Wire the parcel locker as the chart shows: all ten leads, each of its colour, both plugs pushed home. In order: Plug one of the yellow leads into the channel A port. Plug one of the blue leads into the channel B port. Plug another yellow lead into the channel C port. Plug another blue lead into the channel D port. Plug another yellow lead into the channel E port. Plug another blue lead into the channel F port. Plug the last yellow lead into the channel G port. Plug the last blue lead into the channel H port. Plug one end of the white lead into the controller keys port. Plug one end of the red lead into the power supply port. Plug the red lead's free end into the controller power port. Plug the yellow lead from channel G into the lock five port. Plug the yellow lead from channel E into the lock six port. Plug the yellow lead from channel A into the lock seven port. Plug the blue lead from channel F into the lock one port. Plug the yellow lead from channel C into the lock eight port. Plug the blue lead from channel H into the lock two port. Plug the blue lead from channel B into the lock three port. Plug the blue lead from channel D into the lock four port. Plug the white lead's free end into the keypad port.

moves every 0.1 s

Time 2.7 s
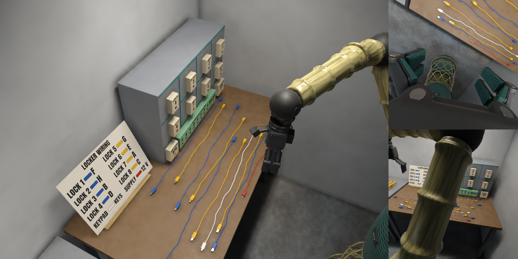C545 R565699416500600500525500597112e663639486

hold
B504500497
B514500490
B527500480
B540499470
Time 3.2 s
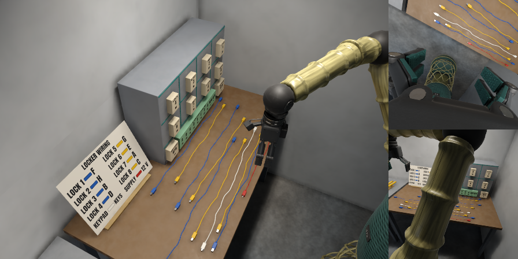C545 R559698425500600500529500596112e661639489

B549498462
R500500502 B556498459
B559498458
B558498457
B555498460
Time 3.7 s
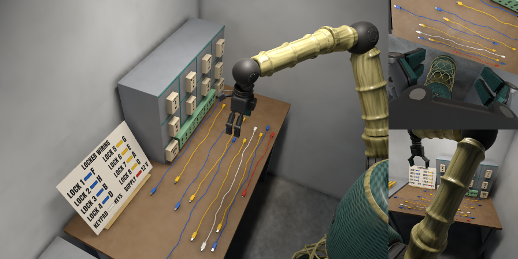C545 R541699460500600500544500590112e652639506

B548498466
B536499474
R501499498 B524499484
R501498496
hold
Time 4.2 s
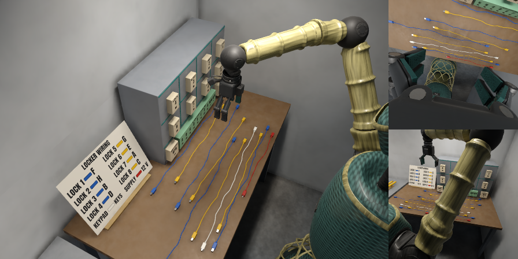C545 R534699476500600500550500586112e648639517

hold
hold
hold
hold
hold
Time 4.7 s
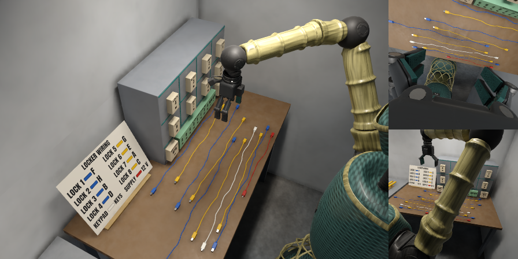C545 R534699476500600500550500586112e647639516

hold
hold
R501509513500502500460
R502518527500505500460
R503525538500507501460e509510519
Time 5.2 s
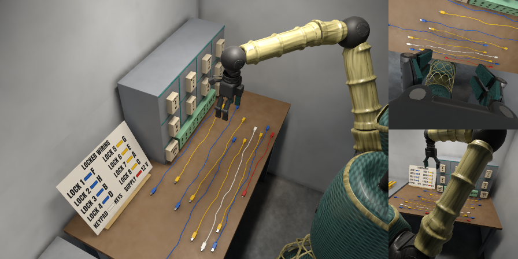C545 R535704484500600500554500584081e649640519

R503528543501509501460e510512521
R504529544501510501462e511512519
R504530544501512501500e510511517
R504530544501513501500e509510515
R504530544501514501500e508510514
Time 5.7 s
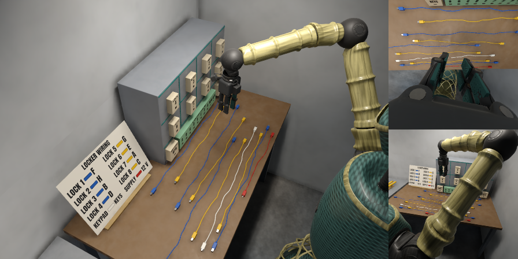C545 R537721508498600501572500570032e655646529

R503530544501515501500e506510513
R503529544502515501500e505509512
R504529543502515501500e504509511
R504528543502516501500e503509510
R504528543502517500500e500509509
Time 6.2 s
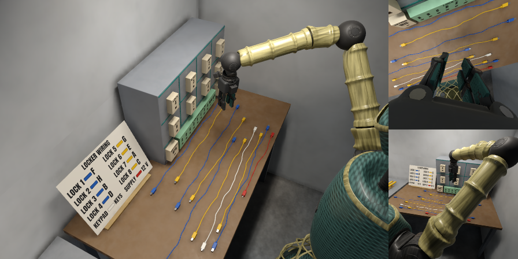C545 R539737533498600504589500546032e657652536

R503529542502517500500e498509508
R503529542502516501500e498509508
R503527543502516501500e497509508
R503528543502517500500e495510508
R503529542502517500500e493511508
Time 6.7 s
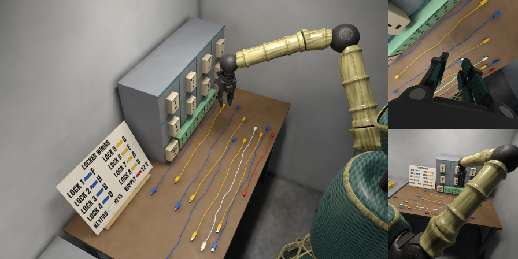C545 R541754557500600507599499515032e655658542

R503529542502516500500e493511508
R503528543502516501500e491512508
R503529543503516500500e490514508
R503530542503515500500
R503530543502514500500
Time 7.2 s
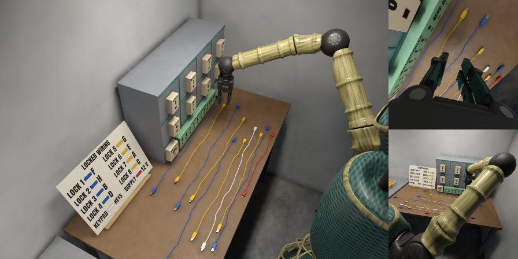C545 R543770581502599510599499486032e650666546

R503530543502514500500
R503532543502513500500e486522511
R503532542502512500500e487525513
R502531539502510500500
R502530533502508500500
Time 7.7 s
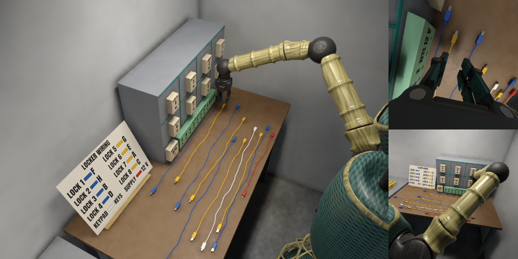C545 R544788604506599511593499464032e642678552

R501527525501506500500
R501524518501505501500
R500519512e495514506
R500513508501501500500e497512505
R500507503e498506502
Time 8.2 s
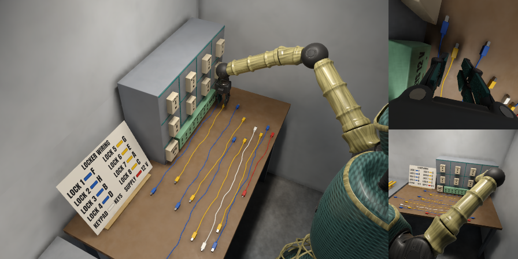C545 R545799612506599511591499458032e637687556

hold
hold
hold
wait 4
R499498499
hold
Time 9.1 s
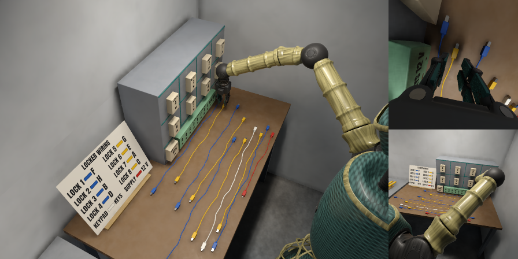C545 R545799612506599512591499458032e637688556

hold
hold
R500510498
R500519497
R501521497
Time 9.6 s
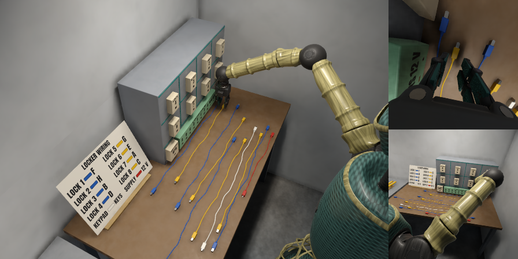C545 R545805611506599512591499458032e636689556

R500517498
R500513498
R500509498
R500506499
R500503499500501500500
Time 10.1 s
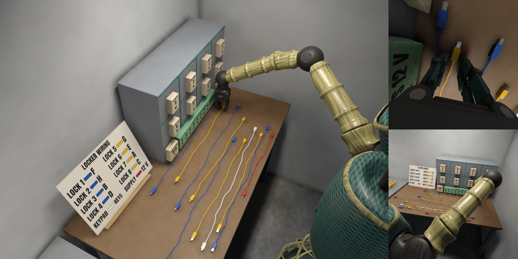C545 R545811611506599512591499458032e634692556

hold
hold
R500499500500500500468
hold
hold
hold
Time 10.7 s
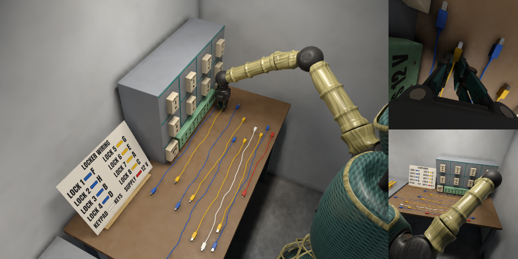C545 R545811611506599511590499457014e634692556

hold
hold
R502485498500499501500e510493501
R504470496501496501500e518484499
R504461490502491503500e525477498
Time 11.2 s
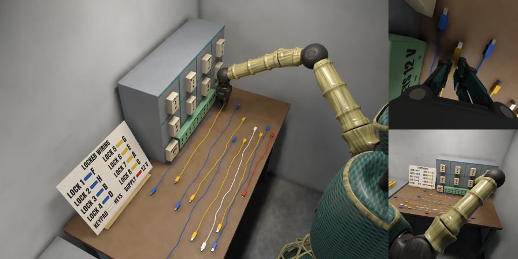C545 R546803610504599513592501461014e638689556

R503462484502487505500
R502471476502485506500
R501482470501484507500
R498489468501484508500
R495493468501484508500e527496504
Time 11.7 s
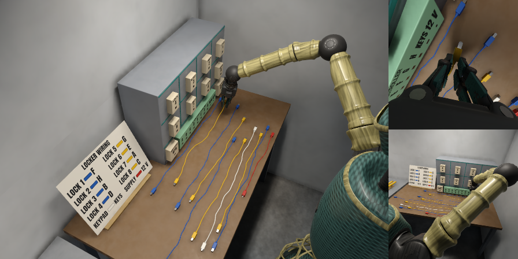C545 R546791595487598515598515490014e654677555

R494496470500484509500
R493498472499484510500
R492498472499485510500
R491498473499485510500
R490498473498485510500e524518513
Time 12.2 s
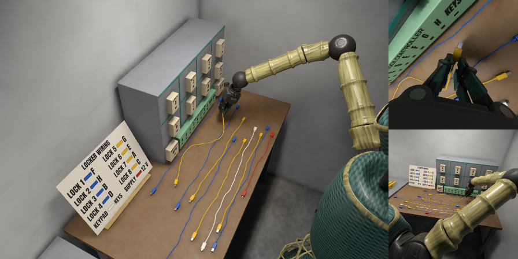C545 R542790580466594507593532519014e666679559

R491498474497485511500
R491499475496485512500
R491500475495486512500
R490500475494487511500
R490499475494487512500
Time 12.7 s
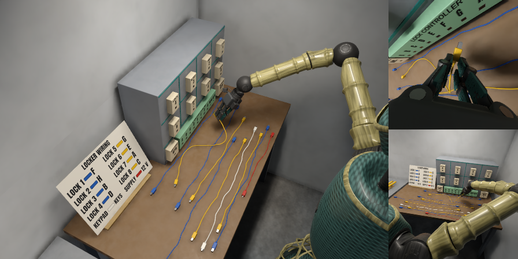C545 R536789565448584489576552538014e677692566

R490500475493487512500
R491500475492487512500
R490500476492488512500
R490500475491488512500
R490500475490488512500
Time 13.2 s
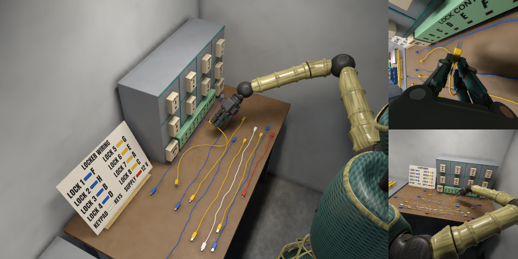C545 R531789551437568464553572544014e683712573

R489500475489489512500
R489501475489490512500
R489502474488490511500e496543506
R488502474487490511500
R487503474487491511500
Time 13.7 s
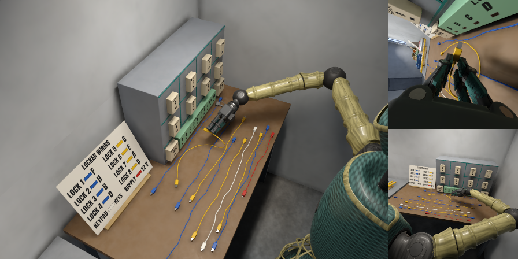C545 R525789537434545439528589535014e680733577

R487505473487491511500
R485507473486492510500
R483511473485492510500
R481516475485492509500
R479521481486494508500
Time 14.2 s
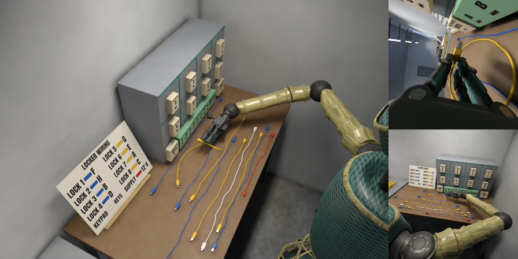C545 R516795524440516422508599514014e669753576

R478522487487495507500
R477519494490496505500e471537490
R476514501494498503500e473525491
R480509505
R486504505499500501500
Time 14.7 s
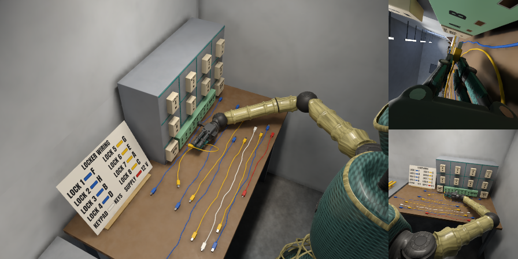C545 R505803523444502417501600502014e654768572

R493501502
hold
hold
R500500500
hold
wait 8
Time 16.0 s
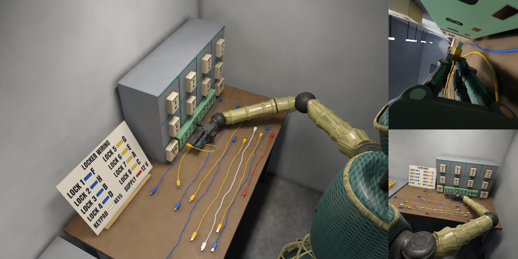C545 R503803523444501417500600501014e652769571

R496497504
R492495508500501500500
R491496507
R492498504
R495499502
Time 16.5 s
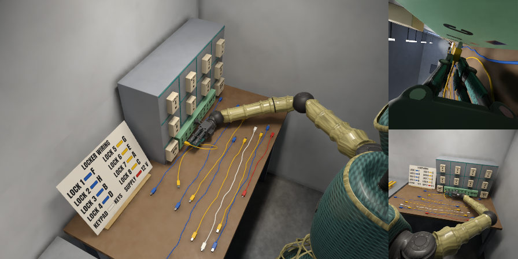C545 R500802526444501417500600501014e649768570

hold
hold
R500499500
R503499498
hold
R500499499
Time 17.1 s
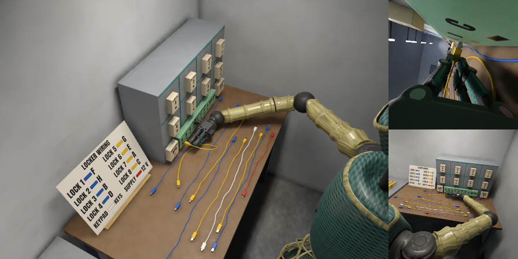C545 R501801526443501418500600501014e650768571

R496499500
R494499502
R495499502
hold
hold
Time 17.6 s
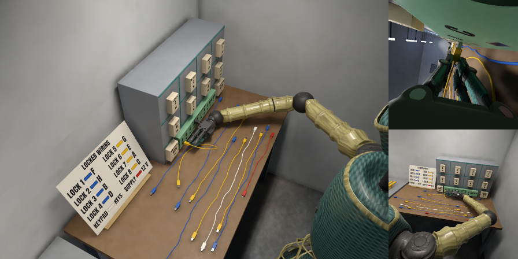C545 R500801526444501417501600501014e648768570

R499499500
R502499499
R503500499
R502500500
R497500502
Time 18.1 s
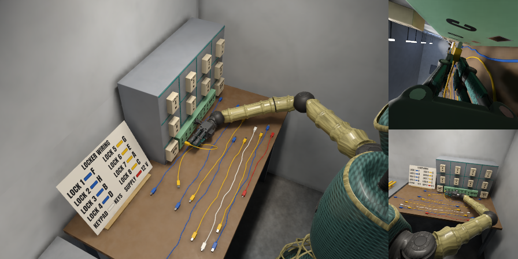C545 R501801526443501418500600501014e650768571

R494500503
hold
R495499501
hold
hold
R499500500
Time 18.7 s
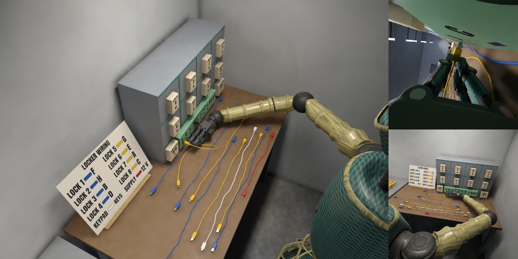C545 R500801526444501417501600501014e648768570

R502500498
R502500498
R500499498
R496499500
R494500502
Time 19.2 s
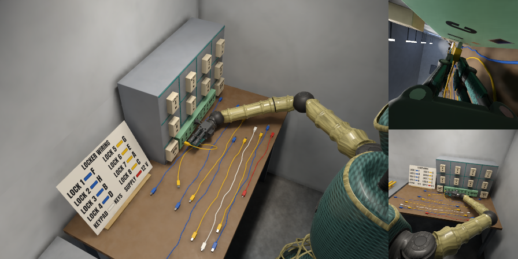C545 R500801526443501418500600501014e649768570

R495500502
hold
hold
R502501499
R507503497
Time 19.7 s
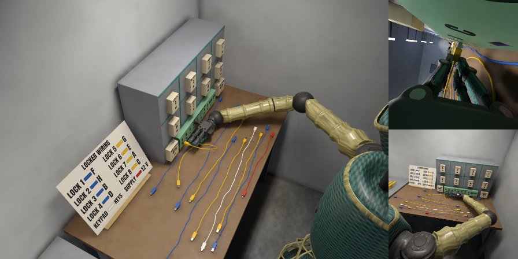C545 R500801526443501418500600501014e649768570

R508507496499500501500
R506509498498498502500
R502507499e500509498
Re501505499
hold
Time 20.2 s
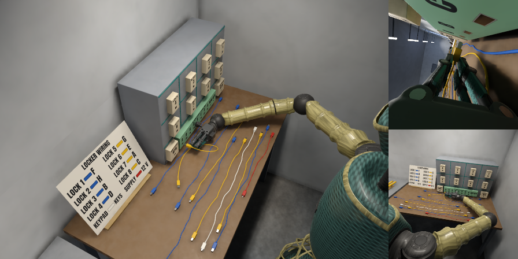C545 R503805525444499417499600499014e650771570

hold
hold
hold
hold
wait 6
R496500501
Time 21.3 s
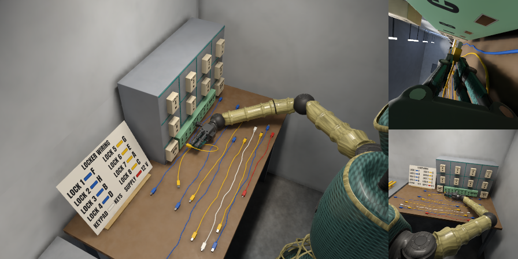C545 R503805525444499417499600500014e650771570

R493500502500501500500
R491500503
R492499503
hold
hold
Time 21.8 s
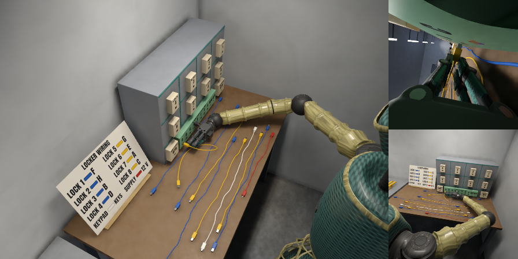C545 R499805526444499417499600499014e647771569

hold
R496500501
R494500503
R492500503
R491499504
hold
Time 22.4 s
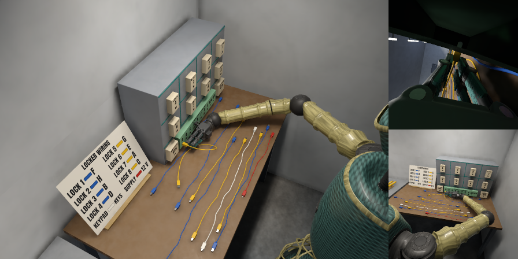C545 R497805528444499417499600499014e644771568

hold
R498500500
R500500499
R501500499
hold
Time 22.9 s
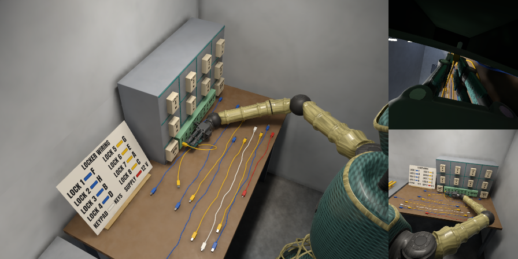C545 R497805527444499417499600499014e645771569

hold
R500499499500500500518
hold
R500500499
hold
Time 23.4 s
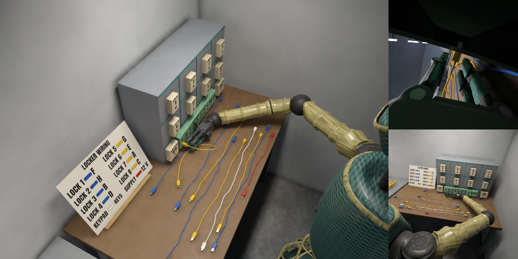C545 R497805527444499417499600499032e645771569

hold
hold
hold
R506499508
R513497516501500500500
R518487519503500499500
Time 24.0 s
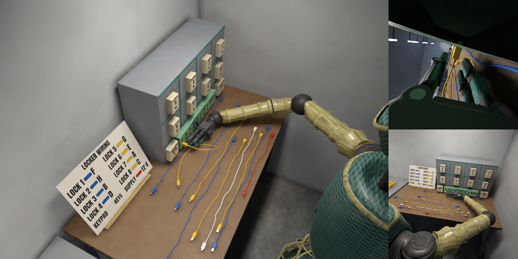C545 R500804531443499418499600500032e648770570

R518477516505500497500
R515469508510501494500e521467510
R513468499514501492500
R514472496516502491500
R516478499516502491500
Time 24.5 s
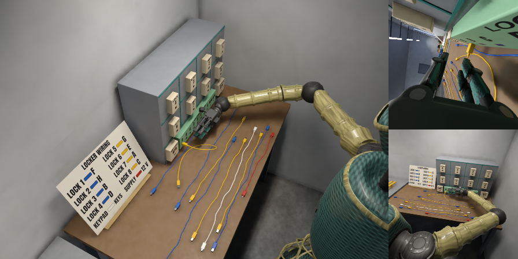C545 R509790535442522421510598519032e659751575

R518485507516503491500
R519491515516503491500
R519495519516504490500
R517497520515505490500
R516498520515505490500e512470498
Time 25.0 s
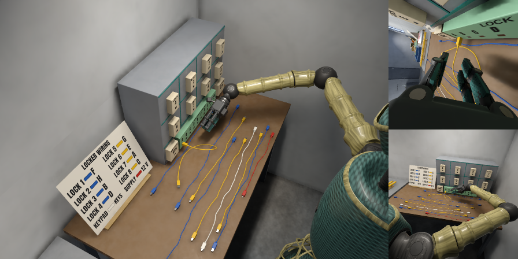C545 R519785543443552437528585545032e669730576

R516499520515506489500
R515500521514507489500
R515500520513507489500
R514500520513508489500
R514500520513509489500
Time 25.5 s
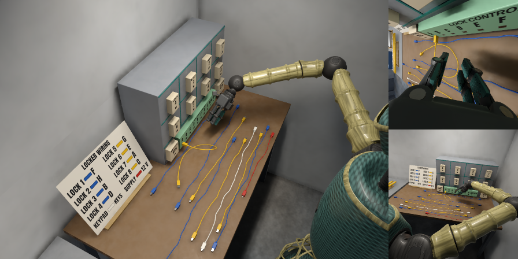C545 R527785555449576460550564558032e674714573

R515500520512510489500e501473493
R515500521511511488500
R515501521509512488500
R514500520508513489500
R514501520508513489500
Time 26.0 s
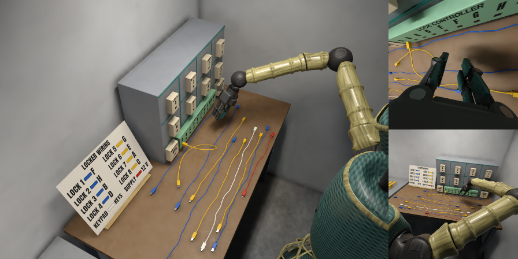C545 R536786567460590486573541555032e674699569

R514501521507514489500e491478491
R514501521506514489500e491480491
R515501521505515489500e490482491
R514500520504516490500
R514501520503516491500
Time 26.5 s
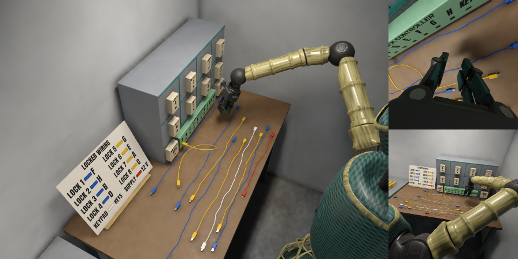C545 R544786579476597504591521535032e671689565

R514502520503516492500
R515502521502517492500e491491495
R515501520501517493500e492493496
R515503521501517494500e493495497
R515503521501518495500e493497498
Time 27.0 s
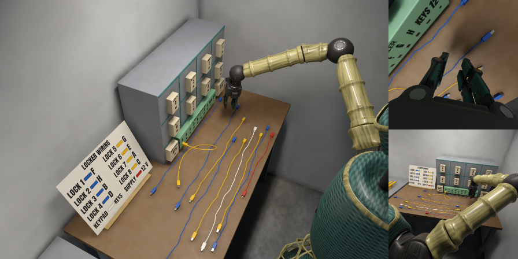C545 R552787591492599512600508504032e667685562

R516503522500518495500e494498498
R517504522500517496500e496500499
R517507523500517497500e497502501
R516510522499516497500e497504502
R514513520499515498500e496505502
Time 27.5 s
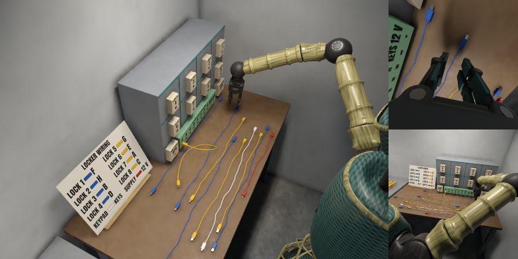C545 R562791604503599512596501471032e665685562

R511516514500513499500e496507503
R508518509501510499500e496508503
R506516506501506499500
R503512504500503500500
R501506502500501500500
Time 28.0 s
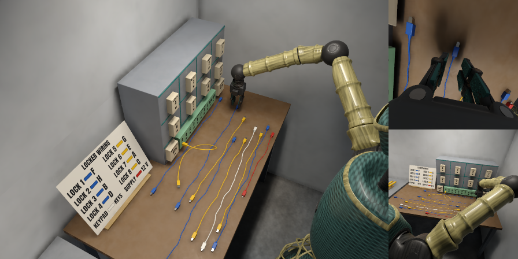C545 R566800609506599511590500456032e663689564

R501502500
hold
hold
hold
hold
R500509499
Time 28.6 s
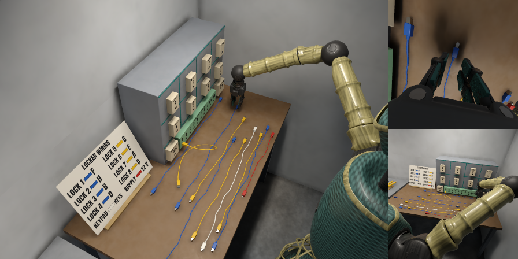C545 R566801610506599511590499456032e663689564

R500518500
R499520500
R499517500
R501512499e498507503
R501508499e500506503
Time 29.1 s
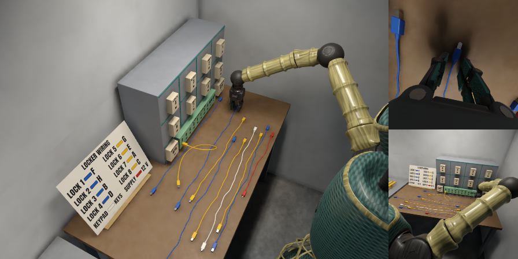C545 R566810610506599511590499456032e660693565

R500506499e500504502
R499504499
hold
hold
R500499500500500500468
